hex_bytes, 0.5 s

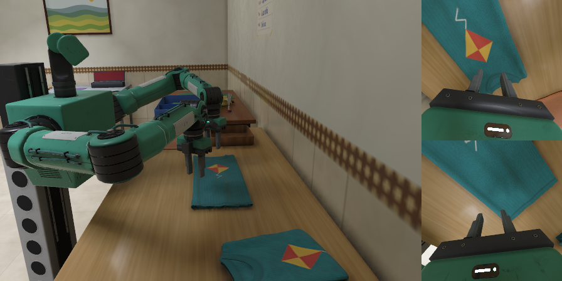R -58 408 978, 2 100 0, 81 -2 -58, 41. L 2 406 1260, 2 100 -1, -81 2 59, 41. Base. Camera 497, -1 29 96, 100 2 0

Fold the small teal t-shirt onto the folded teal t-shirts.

99F6F380583D7E8B569AD86A5ED8117D9822B499A5800800800
